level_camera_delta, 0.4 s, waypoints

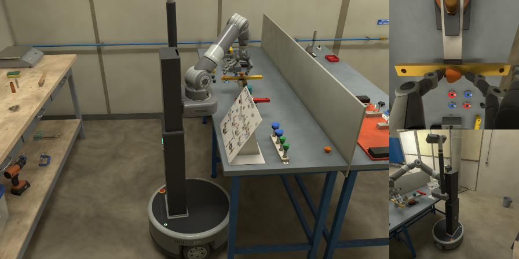R 328 918 2331, 0 100 0, -100 0 0, 50, tips 0 -38 175, 30 124 157, 0 36 178, -30 124 157. Base. Camera 1078, -1 51 86, 100 1 0

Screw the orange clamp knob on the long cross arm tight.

R499500499500486500466t500512499i500499502m500485497r500499501 B500500500
